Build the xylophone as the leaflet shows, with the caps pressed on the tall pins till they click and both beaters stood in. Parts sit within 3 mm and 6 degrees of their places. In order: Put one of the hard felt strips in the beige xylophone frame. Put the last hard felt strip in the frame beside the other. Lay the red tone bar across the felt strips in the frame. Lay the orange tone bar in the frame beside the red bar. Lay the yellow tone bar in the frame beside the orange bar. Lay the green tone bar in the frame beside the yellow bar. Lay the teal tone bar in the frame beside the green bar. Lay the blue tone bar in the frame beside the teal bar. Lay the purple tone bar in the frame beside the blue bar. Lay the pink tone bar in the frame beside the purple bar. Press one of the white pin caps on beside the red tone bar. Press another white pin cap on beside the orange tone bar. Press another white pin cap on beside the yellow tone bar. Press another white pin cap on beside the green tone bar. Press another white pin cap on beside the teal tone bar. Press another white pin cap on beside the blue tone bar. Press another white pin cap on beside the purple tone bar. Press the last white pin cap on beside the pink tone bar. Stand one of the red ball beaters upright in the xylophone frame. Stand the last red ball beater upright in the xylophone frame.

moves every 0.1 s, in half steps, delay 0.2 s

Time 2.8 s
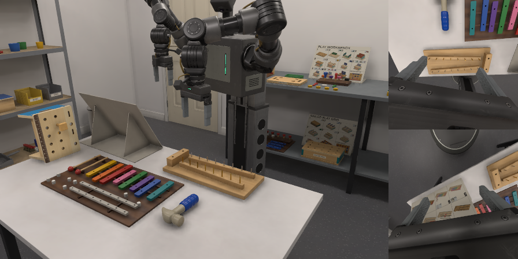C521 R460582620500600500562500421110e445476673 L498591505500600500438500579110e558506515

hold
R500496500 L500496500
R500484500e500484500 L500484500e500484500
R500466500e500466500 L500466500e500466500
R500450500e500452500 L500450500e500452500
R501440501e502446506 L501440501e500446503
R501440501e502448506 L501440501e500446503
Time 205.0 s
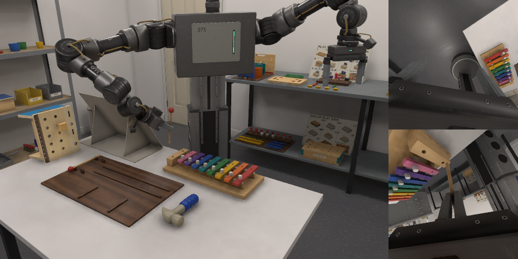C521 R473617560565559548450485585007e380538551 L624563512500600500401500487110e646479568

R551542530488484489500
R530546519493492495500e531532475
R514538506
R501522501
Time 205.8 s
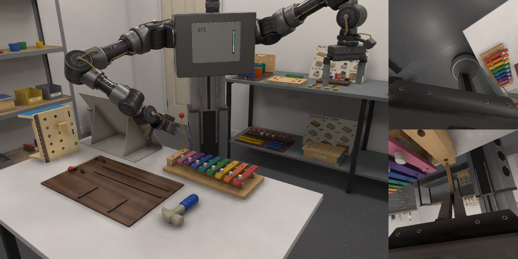C521 R484627567564557551437500578007e390548542 L624563512500600500401500487110e646479568

hold
R500502500500500497500
R500506500
R501510501
R501510501
R501512501
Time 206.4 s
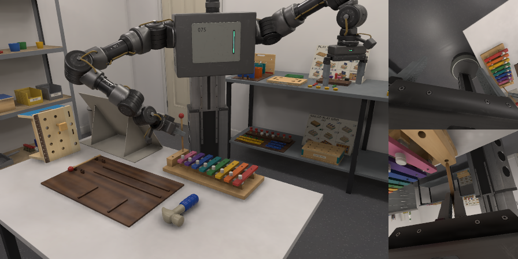C521 R484627567564557551437501578007e390548543 L624563512500600500401500487110e646479568

R500512500
R500514500
R500498500
hold
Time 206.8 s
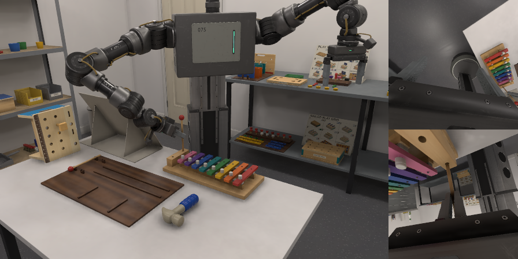C521 R484629567564557551437500578007e391549542 L624563512500600500401500487110e646479568

hold
hold
hold
hold
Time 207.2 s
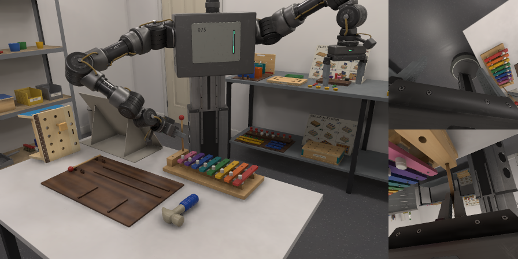C521 R484629567564556551437501578007e390549543 L624563512500600500401500487110e646479568

hold
R500504500
R500510500
R499512501
R499512501
R500512500
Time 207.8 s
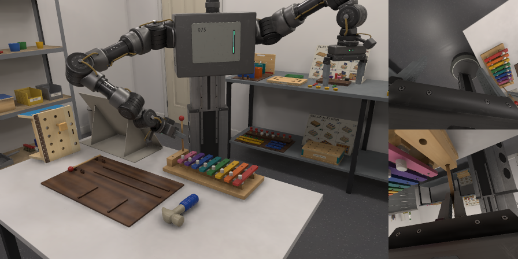C521 R484630567565556551437501578007e391550542 L624563512500600500401500487110e646479568

R500512500
R500512500
R500512500
R501512501
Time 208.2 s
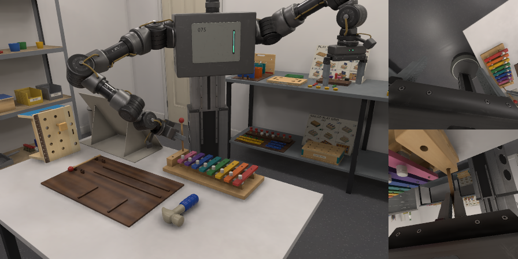C521 R484632567565556551437501578007e391551542 L624563512500600500401500487110e646479568

R501512501
R500512500
R500512500
R500512500
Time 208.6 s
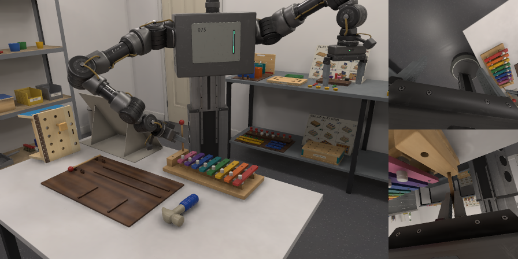C521 R484634567565556551437501578007e392553542 L624563512500600500401500487110e646479568

R500512500
R500512500
R500512500
R500500500
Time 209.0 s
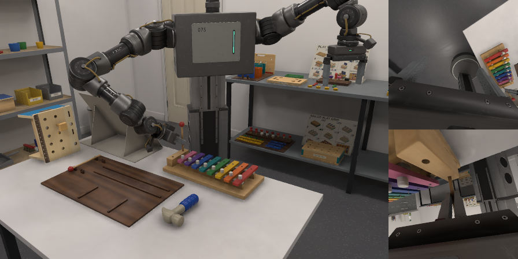C521 R484637567565556552437500578007e393554542 L624563512500600500401500487110e646479568

hold
hold
hold
hold
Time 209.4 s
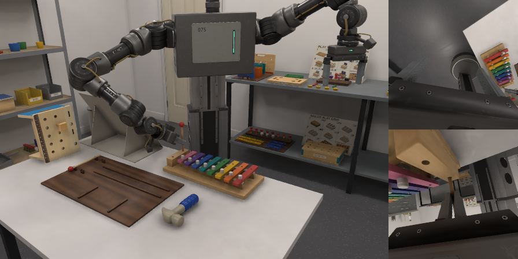C521 R484637567565556552437500578007e393554542 L624564512500600500401500487110e646479568

hold
R500500500499500501509
hold
hold
R500500500500500500517
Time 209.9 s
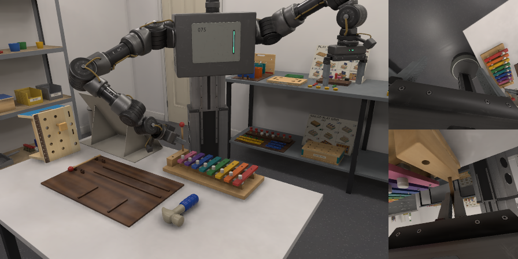C521 R484637567564557551437501578007e393554542 L624563512500600500401500487110e646479568

hold
hold
hold
hold
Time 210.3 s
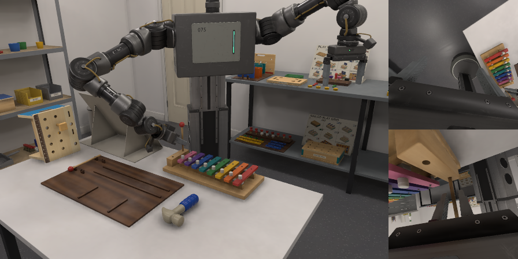C521 R484637567564557551437500578024e393554542 L624563512500600500401500487110e646479568

hold
R486494491
R469488477
R443480460501502501500
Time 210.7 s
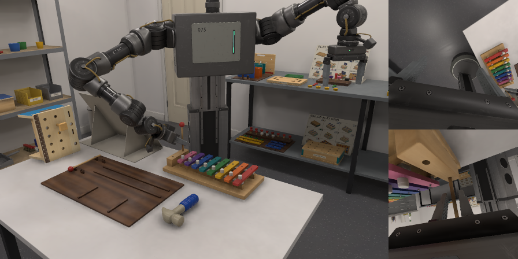C521 R484637567564557551437500578024e393554542 L624563512500600500401500487110e646479568

R428476452505506503500
R423476456511514509500
R428484465515522516500
R439490477519528521500
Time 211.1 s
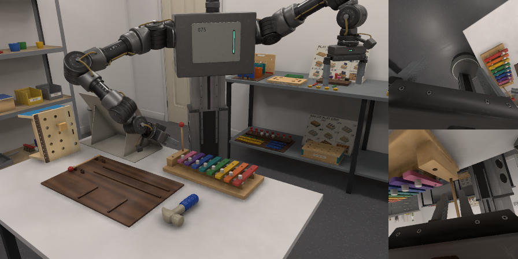C521 R473633559565557551439498580024e388549545 L624564512500600500401500487110e646479568

R446494481520530522500
R451494484523530523500
R453494486523528523500
R454496485521528521500e483480517
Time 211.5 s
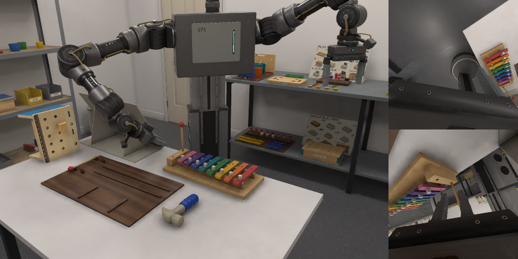C521 R462631554566560546456481588024e381544551 L624563512500600500401500487110e646479568

R453496486520530522500
R453496486520530522500
R451496487521530524500
R451496487521528521500
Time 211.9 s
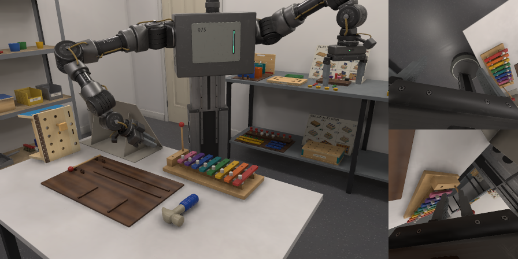C521 R454631552565563542474466590024e377540556 L624563512500600500401500487110e646479568

R451496487520530522500
R452498489520530522500
R451498490520530522500
R451498493521528521500
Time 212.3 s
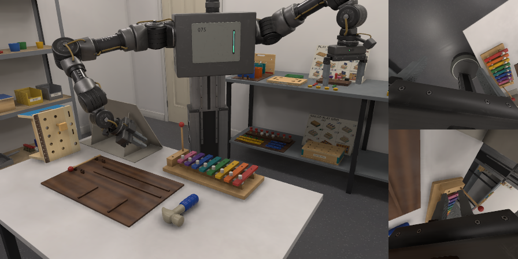C521 R444630549564567538501450587024e374538561 L624564512500600500401500487110e646479568

R449498494523530523500
R448498496521530524500
R449498497520530522500
R449498500520528522500
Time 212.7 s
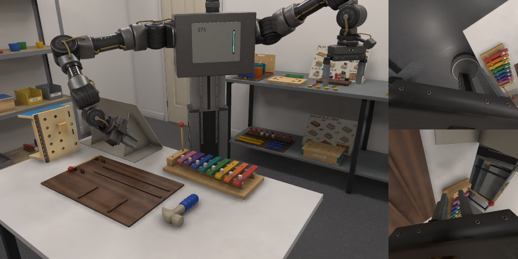C521 R434629547561571536525440576024e372536565 L624563512500600500401500487110e646479568

R450500501521528521500
R449500503520530522500
R449500503520530522500
R449500505520530522500
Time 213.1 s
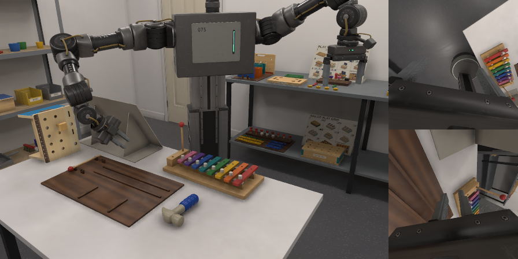C521 R426629547557575534545437563024e370534568 L624563512500600500401500487110e646479568

R449500508523530523500
R450502510523530523500
R450502510521528524500
R451502511520528522500
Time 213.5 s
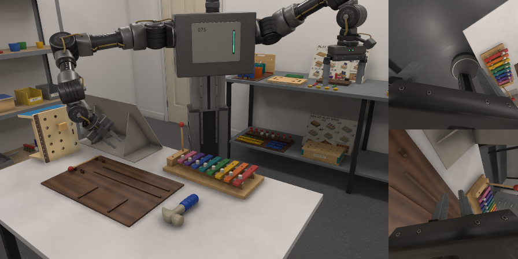C521 R416629548553578533565437544024e368533572 L624563512500600500401500487110e646479568

R451500514520528522500
R451502517520530522500
R451502517520530522500
R452504518520530522500
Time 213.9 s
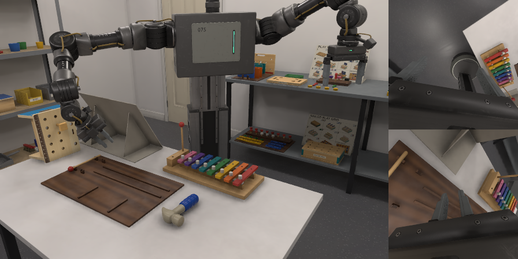C521 R407629550548581535580444522024e367532574 L624564512500600500401500487110e646479568

R452504518521530521500
R452506518523530523500
R452506518523528523500
R453510520520528522500
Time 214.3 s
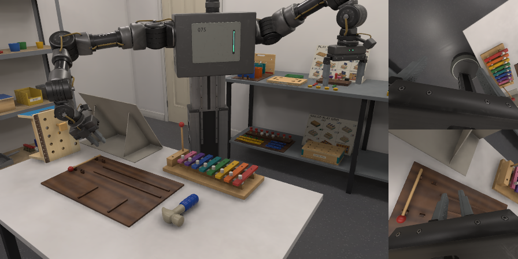C521 R396630554543583537590456495024e366532576 L624563512500600500401500487110e646479568

R453512520520528522500e503498495
R453518520521530524500
R456520517521530524500
R459526517520530522500
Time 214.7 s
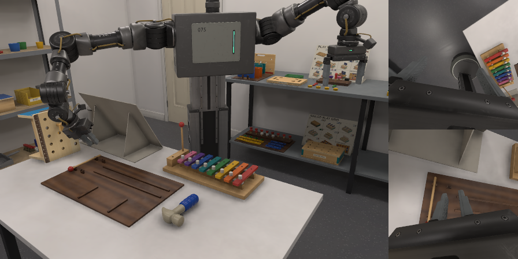C521 R387632558538583541592472472024e367533575 L624563512500600500401500487110e646479568

R462534515520528522500
R465550515519528521500
R471562512517524519500
R480560510512516513500
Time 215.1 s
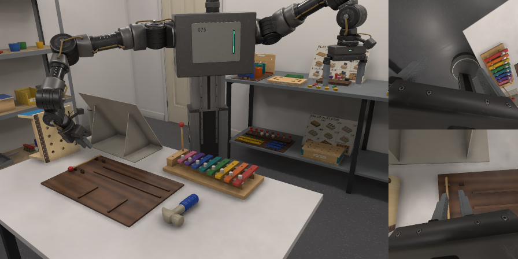C521 R380638561534583545587490452024e368535572 L624563512500600500401500487110e646479568

R490548504505508506500
R496528501
hold
hold
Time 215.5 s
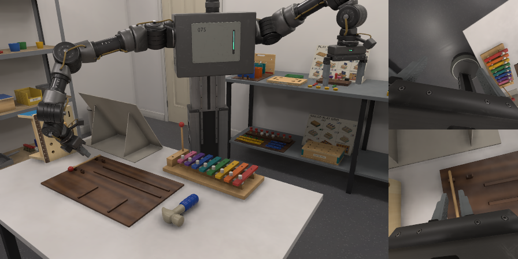C521 R376648562533582548583500444024e372542565 L624564512500600500401500487110e646479568

hold
hold
R500508500
R499516499
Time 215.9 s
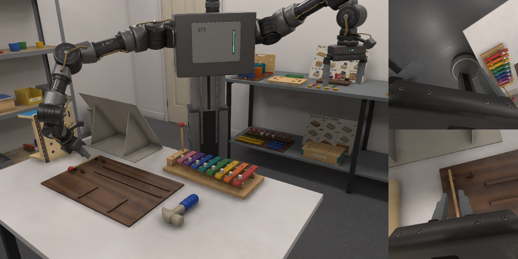C521 R376649562533582547582500443024e373543565 L624563512500600500401500487110e646479568

R499528499
R499534499
R500532500
R500524500
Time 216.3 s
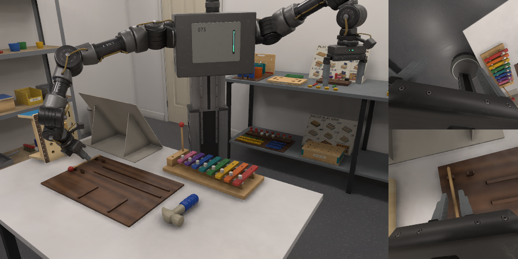C521 R376651562533582547582500443024e374545563 L624563512500600500401500487110e646479568

hold
hold
hold
R501500499500500500476
